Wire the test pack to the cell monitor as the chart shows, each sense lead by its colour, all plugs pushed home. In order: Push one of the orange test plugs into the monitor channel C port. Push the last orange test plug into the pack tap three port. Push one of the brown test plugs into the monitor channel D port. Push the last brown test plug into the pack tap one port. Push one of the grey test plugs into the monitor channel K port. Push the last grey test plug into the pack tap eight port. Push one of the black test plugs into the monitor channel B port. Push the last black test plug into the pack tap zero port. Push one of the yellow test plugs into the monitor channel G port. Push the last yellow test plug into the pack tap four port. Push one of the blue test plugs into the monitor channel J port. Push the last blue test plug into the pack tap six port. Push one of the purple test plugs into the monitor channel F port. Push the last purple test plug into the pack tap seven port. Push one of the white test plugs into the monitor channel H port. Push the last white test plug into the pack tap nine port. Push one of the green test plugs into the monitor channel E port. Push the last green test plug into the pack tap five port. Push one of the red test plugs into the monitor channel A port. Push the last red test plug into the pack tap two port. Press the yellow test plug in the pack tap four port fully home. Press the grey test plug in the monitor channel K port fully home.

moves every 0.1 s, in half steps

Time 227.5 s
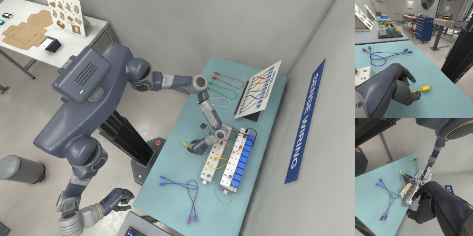C564 R426716255555582484527500596014t515526624i515568625m506543574r490540566l478539559e347728256 L488791339446576535555500584014t515474624i515432626m507457574r490460566l479460559e503718402

hold
hold
L489502511
L478506517
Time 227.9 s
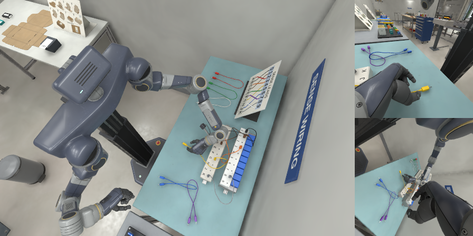C564 R426716255555582484527500596014t515526624i515568625m506543574r490540566l478539559e347728256 L488791339446576535555500584014t515474624i515432626m507457574r490460566l479460559e503718403

L469512522
L469518524
L477528519
L488536508
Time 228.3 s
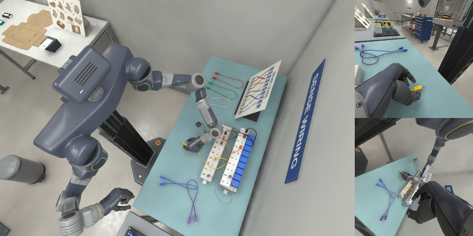C564 R426716256555582484527500596014t515526624i515568625m506543574r490540566l478539559e347728256 L482795344446577535555500584014t515474624i515432626m507457574r490460566l479460559e501720408

L495530502
L497518501
L499508502
hold
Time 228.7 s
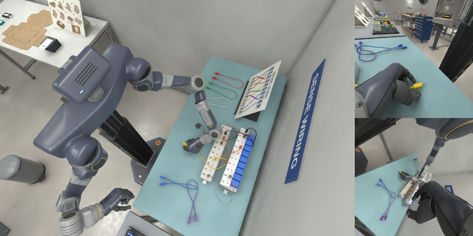C564 R426716255555582484527500596014t515526624i515568625m506543574r490540566l478539559e347728256 L481799344446576535555500584014t516474624i515432626m507457574r490460566l479460559e500722406

hold
Lt499496500i500505500
Lt499495500i500506500
Lt499495500i500507500
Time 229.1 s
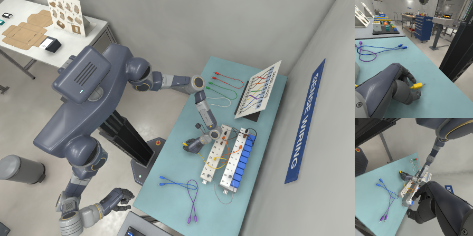C564 R426716255555582484527500596014t515526624i515568625m506543574r490540566l478539559e347728256 L481799344446576535555500584010t516471625i515435626m507457574r490460566l479460559e500722406

Lt499495500i500508500
Lt499495500i501508500
Lt499495500i501509499
Li501508499
